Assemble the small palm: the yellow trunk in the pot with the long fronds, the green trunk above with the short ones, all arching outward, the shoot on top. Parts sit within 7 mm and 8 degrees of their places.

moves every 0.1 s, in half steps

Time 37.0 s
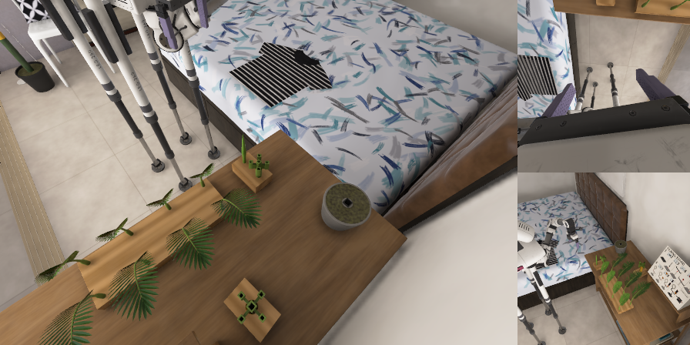C558 R454586404501600500447500415110e493571474

hold
hold
R499502498499496503500
R495506496498492508500
R493512492495486512500
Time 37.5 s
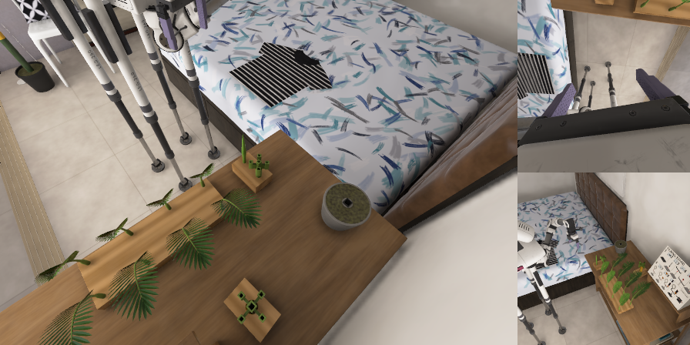C558 R453587404497600499450497414110e493571474

R490514490496480516500
R486516487494474522500e505510520
R481516483495468528500e505510525
R479518480495462535500e509516527
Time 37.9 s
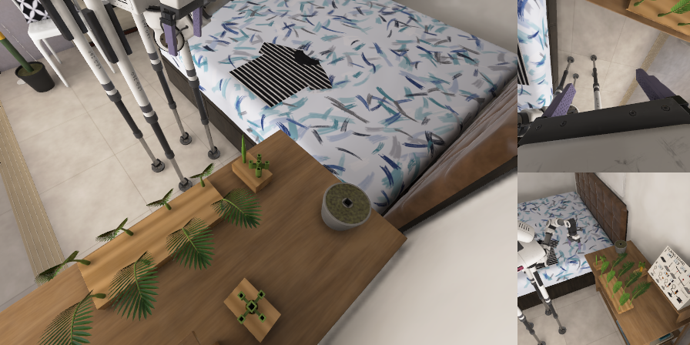C558 R450590401482598493469488406110e495574478

R479516475495456540500e511522531
R479512471496448546500e512528537
R479506468499442551500e511530540
R482498464502436559500e510532545
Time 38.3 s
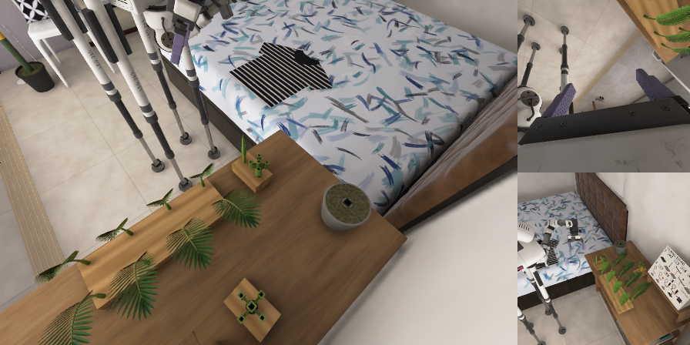C558 R446592395456588480510483402110e497578484

R487490461506432566500e508534551
R497480458508428574500e507538553
R511470455512424581500
R528462452516422588500
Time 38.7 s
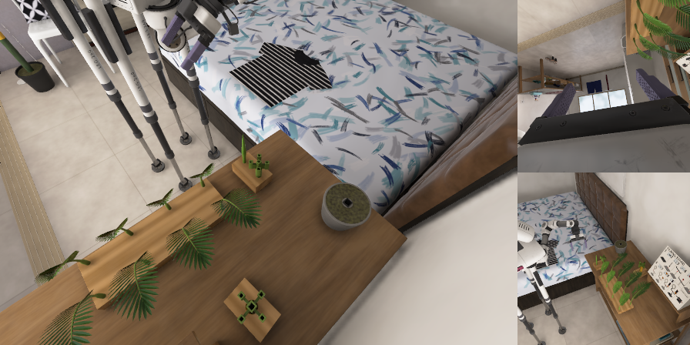C558 R445589387435564459555503416110e498585495

R547454453518422596500
R568452454519422602500
R594452460520422611500
R623456469520424620500
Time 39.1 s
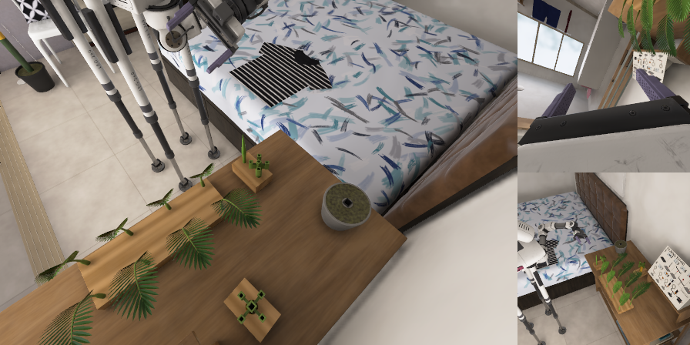C558 R458580378435524428569559457110e497594507

R648464480519428625500e485556566
R668480496514430630500
R685498516508432634500
R697520537502434637500
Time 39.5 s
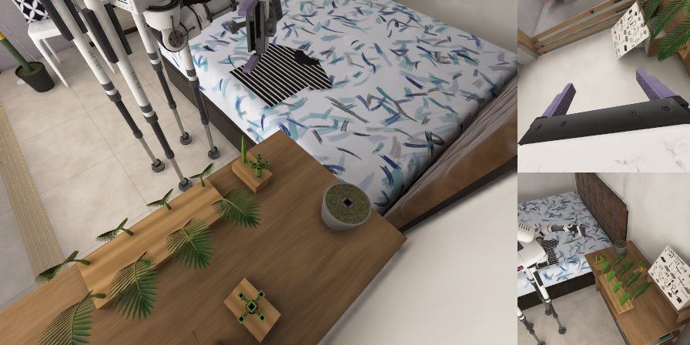C558 R495576378479486403494599487110e493604520

R699544559495438636500
R696570577489438633500
R687590593481438628500e466552549
R671608605479436620500
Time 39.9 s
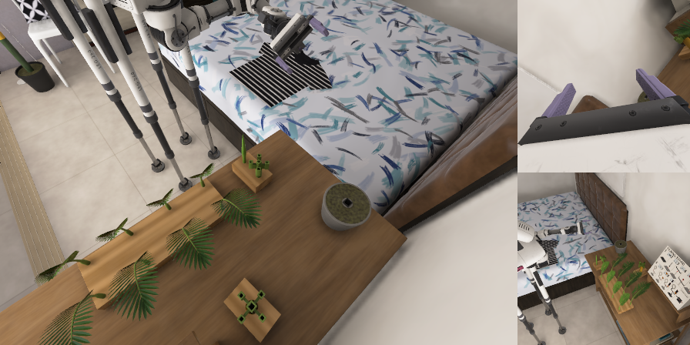C558 R529588391530484406431565467110e486615532

R651616614478436607500
R627628616483436595500
R604632618488436583500
R581630613494438575500
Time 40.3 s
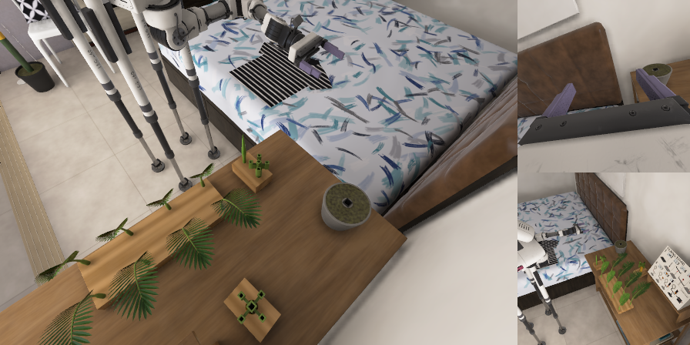C558 R556612414571509430430507429110e480622538

R561624606503444565500
R541616599509450557500e496498505
R525608592514454552500e502500499
R508596583516460548500e506502494
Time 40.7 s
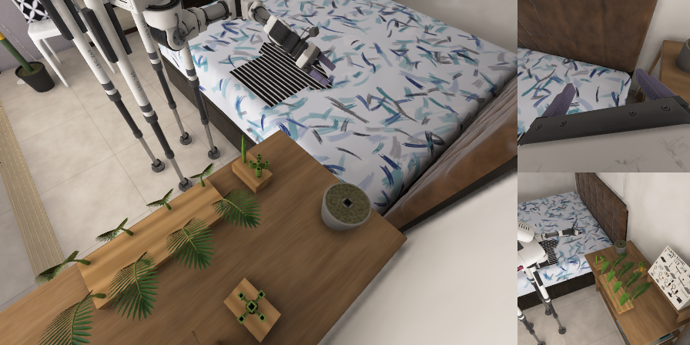C558 R566639436580547463465487407110e479624540

R496584574518468543500e506498494
R488574567519474537500e507498492
R483562558518478536500e506496494
R480552550516480532500e508496491
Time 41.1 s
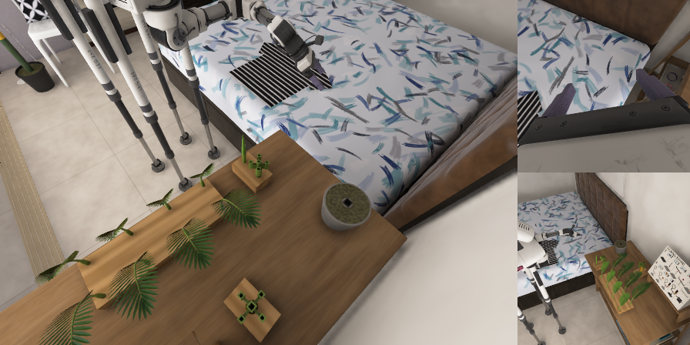C558 R564651448571568482484491402110e480623539

R478546542514484529500e506502494
R479534535513488523500e504500495
R481526527510492517500
R485516518507494512500
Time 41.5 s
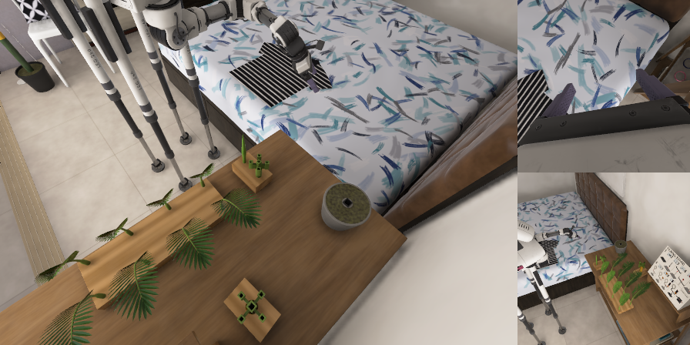C558 R559660456560580495494499400110e480624538

R491512512505496509500
hold
hold
hold
R499498498
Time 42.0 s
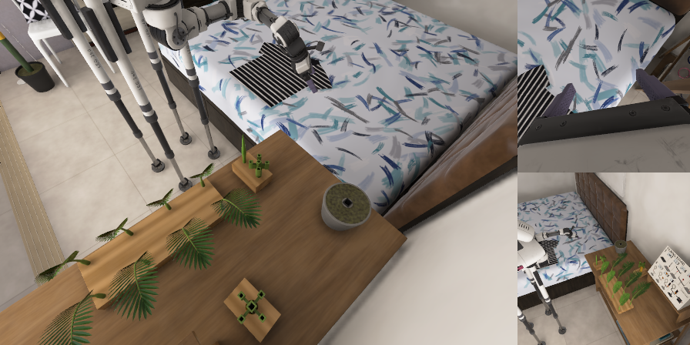C558 R559660457557582498496500400110e481623538

R500488500e500488500
R500474500e500472500
R500456500e500460500
R500446500e501452497
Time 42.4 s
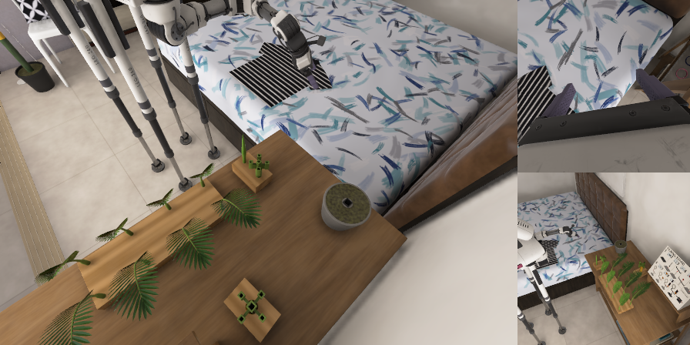C558 R559656457558582498496500400110e481618538

R500444500e501448497
R500448500e500448500
R500452500e500452500
R500456500e499454498
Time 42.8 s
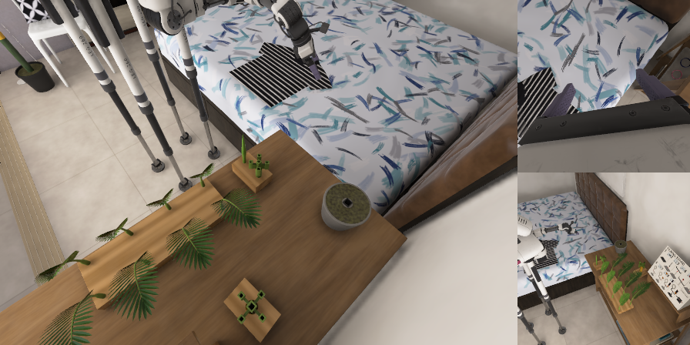C558 R558644457558582498496500400110e481608538

R500454500e500454500
R500458500e500456500
R500468500e499464498
Re498482501
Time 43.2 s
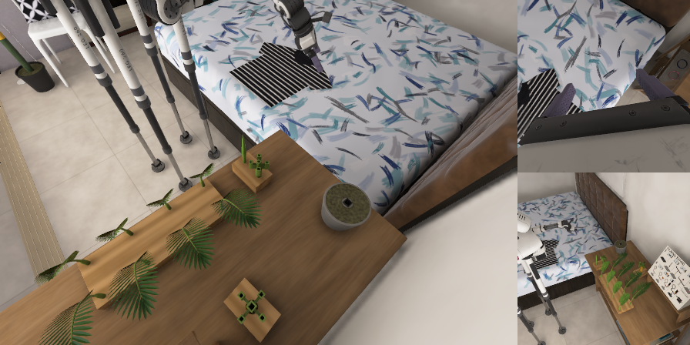C558 R559636457558582498496500400110e481600538

hold
Re500500500
hold
hold
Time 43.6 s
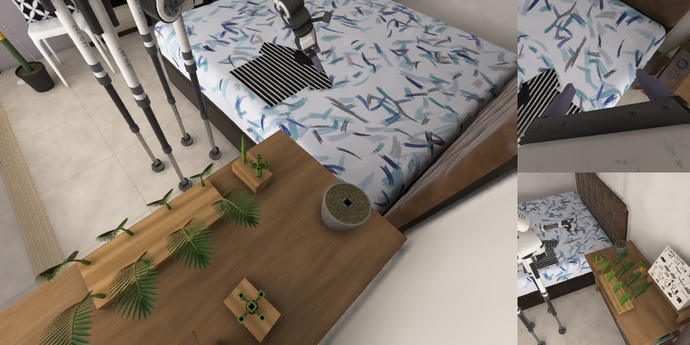C558 R559636457558582498496500400110e481599538

hold
B502499499
B509496495
B519492490
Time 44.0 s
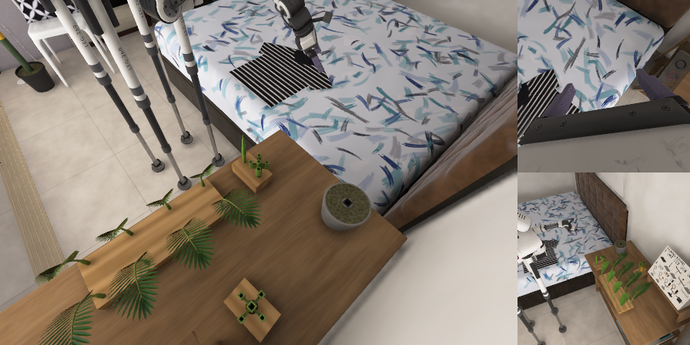C558 R559636454558582497495500400110e481599537

B530487484
B539483479
B548479475
B555475471
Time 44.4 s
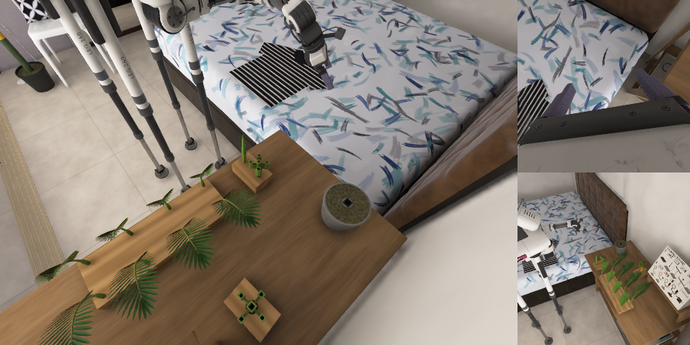C558 R566636428557582493489500401110e491599517

B560472468
B563471466
B566470465
B567470465
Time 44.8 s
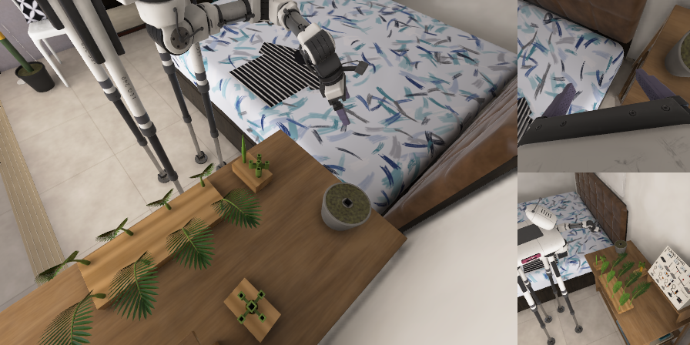C558 R572636391557582489481500402110e507599482

B565470465
B562471466
B558473469
B552476472
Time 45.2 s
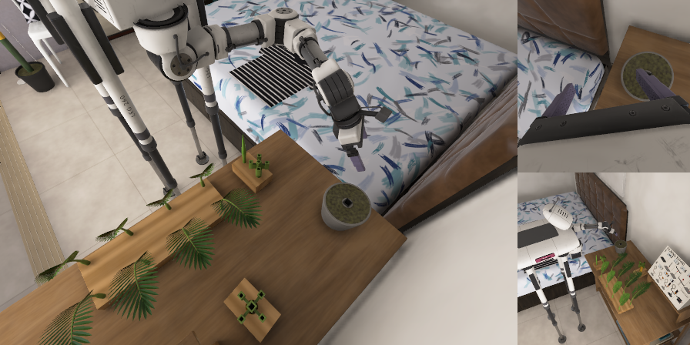C558 R575636348555582484471500404110e519599445

B544480476
B536484481
B526489486
B516493492
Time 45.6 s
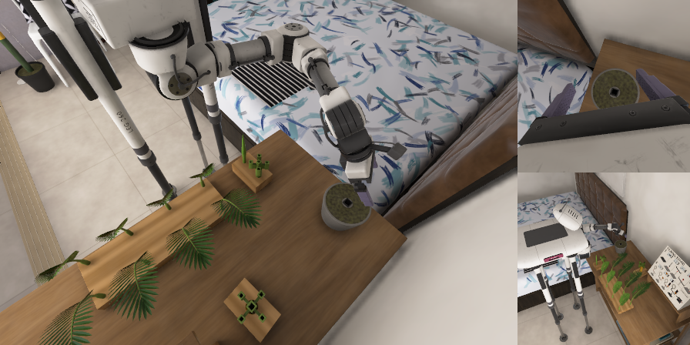C558 R574636322554582481466500406110e524599423

hold
hold
hold
hold
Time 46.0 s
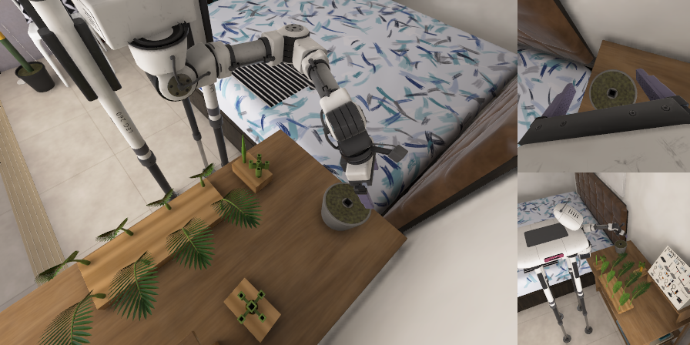C558 R574636320554582480466500406110e524599421

hold
hold
hold
R502518499
R505538497
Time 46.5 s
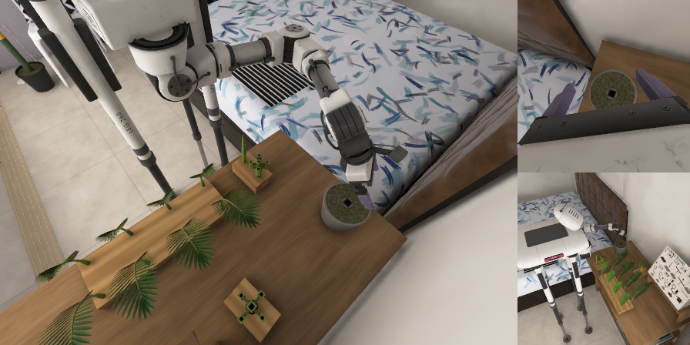C558 R574637320554582480466500406110e524599421

R510566494
R514582492e499542494
R512578493e499536494
R509556495e498526497
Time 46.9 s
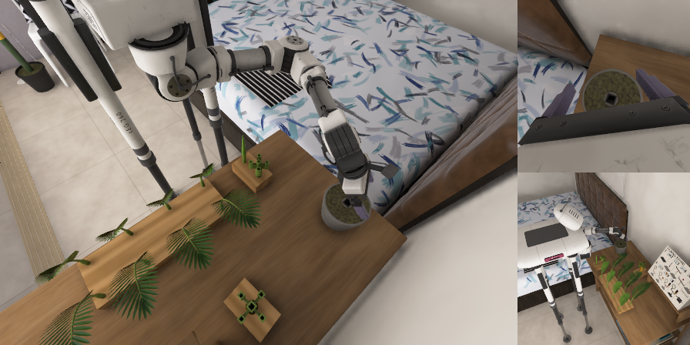C558 R577652318554582480465500406110e524607419

R504528500499498498500e499512498
Re498506501
R500500500500500500500
hold
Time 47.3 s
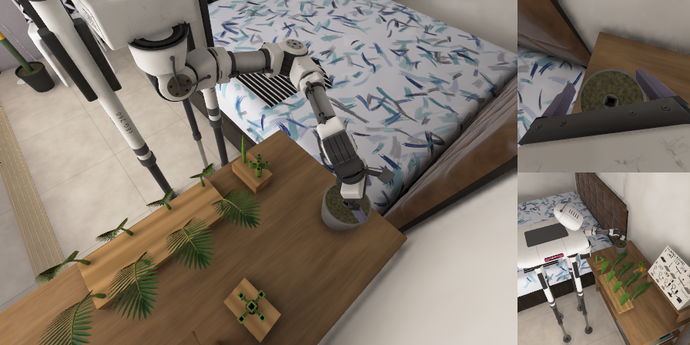C558 R577655318555581480466500406110e524609419

hold
R509510495
R518524492
R527538487
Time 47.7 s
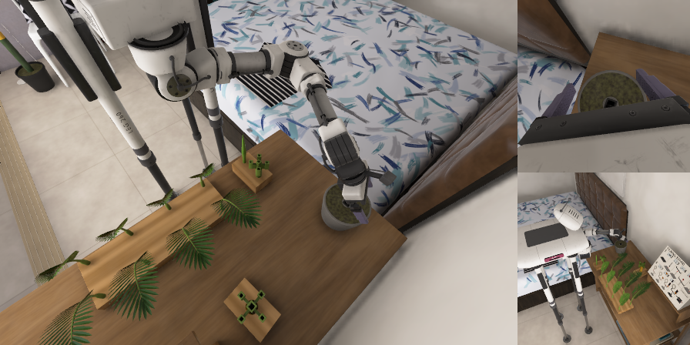C558 R578656318554582480466500406110e525610418

R529542486
R529542486e506518478
R525538491e504512484
R512526498
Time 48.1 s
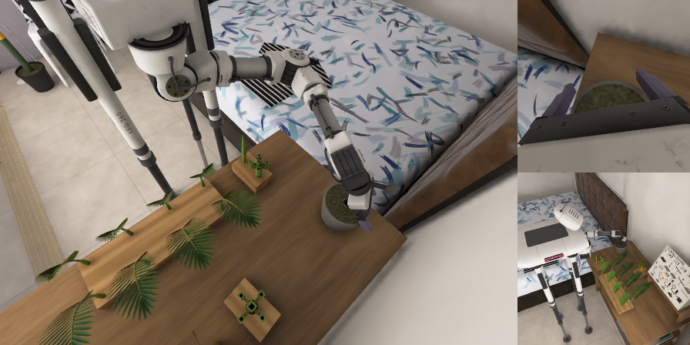C558 R584666315554582480466500406110e526614414

R496512505
R477502516
R460500523
R451502528
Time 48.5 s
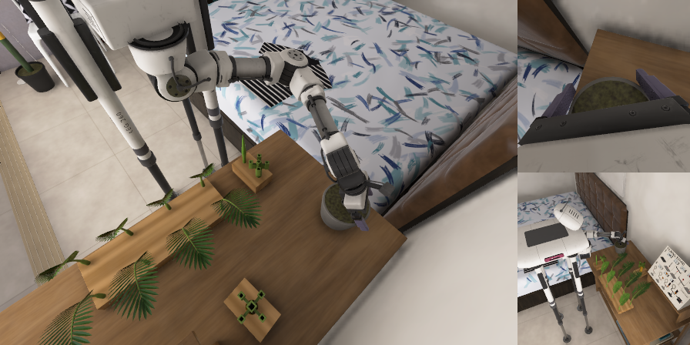C558 R582667317555581480466500406110e524615416

R449504532e481500536
R458502524
R476496514
R488490507
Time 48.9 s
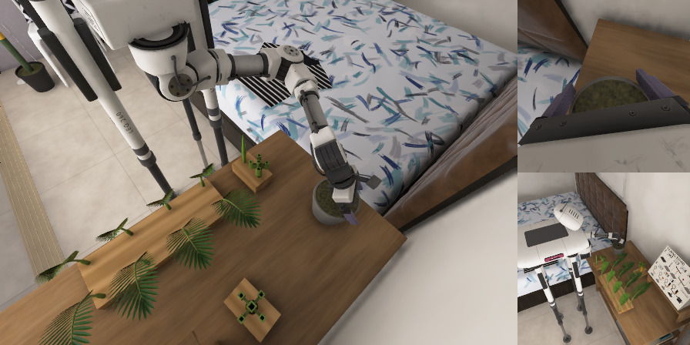C558 R575666321555581480466500406110e522615421

R487482505501500502500
R479468507
R474456510
R474458510
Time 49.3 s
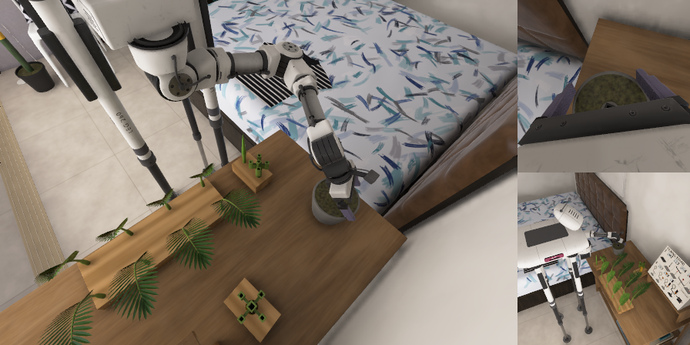C558 R572662322554582480466500406110e521613423

R477464508e498478513
R487480505
R494492501
hold
